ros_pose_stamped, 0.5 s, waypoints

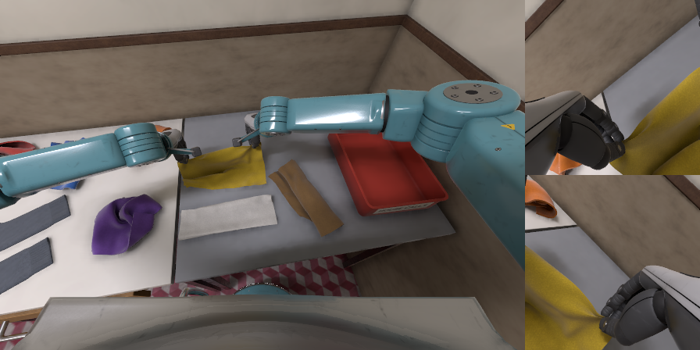R 561 27 83, 2 5 -100, 96 29 3, 0, tips 15 41 123, 20 55 125, 4 56 124. L 502 227 84, 5 -3 -100, -96 -26 -4, 0, tips 15 -42 123, 21 -55 125, 4 -55 124. Base. Head 0 57. Camera 144 0 554, 54 0 -84, 0 -100 0
right_pose: {position: {x: 0.5610, y: 0.0272, z: 0.0833}, orientation: {x: -0.594, y: -0.804, z: -0.027, w: 0.009}}
right_gripper: {position: 0.0000}
right_thumb: {thumb_x: 0.0152, thumb_y: 0.0406, thumb_z: 0.1226}
right_index: {index_x: 0.0204, index_y: 0.0547, index_z: 0.1246}
right_middle: {middle_x: 0.0042, middle_y: 0.0560, middle_z: 0.1238}
left_pose: {position: {x: 0.5017, y: 0.2268, z: 0.0844}, orientation: {x: -0.794, y: 0.607, z: -0.029, w: 0.002}}
left_gripper: {position: 0.0000}
left_thumb: {thumb_x: 0.0150, thumb_y: -0.0415, thumb_z: 0.1226}
left_index: {index_x: 0.0205, index_y: -0.0550, index_z: 0.1246}
left_middle: {middle_x: 0.0043, middle_y: -0.0554, middle_z: 0.1241}
base: {forward: 0.0000, left: 0.0000, turn_left: 0.000}
head: {pan: -0.001, tilt: 1.000}

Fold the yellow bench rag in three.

right_pose: {position: {x: 0.5602, y: 0.0271, z: 0.1205}, orientation: {x: -0.604, y: -0.796, z: -0.026, w: 0.005}}
right_gripper: {position: 0.0004}
right_thumb: {thumb_x: 0.0157, thumb_y: 0.0459, thumb_z: 0.1207}
right_index: {index_x: 0.0202, index_y: 0.0499, index_z: 0.1228}
right_middle: {middle_x: 0.0043, middle_y: 0.0551, middle_z: 0.1235}
left_pose: {position: {x: 0.5057, y: 0.2270, z: 0.1218}, orientation: {x: -0.783, y: 0.621, z: -0.028, w: 0.001}}
left_thumb: {thumb_x: 0.0162, thumb_y: -0.0458, thumb_z: 0.1213}
left_index: {index_x: 0.0209, index_y: -0.0505, index_z: 0.1228}
left_middle: {middle_x: 0.0043, middle_y: -0.0550, middle_z: 0.1242}
base: {forward: -0.0002, left: 0.0001, turn_left: 0.000}
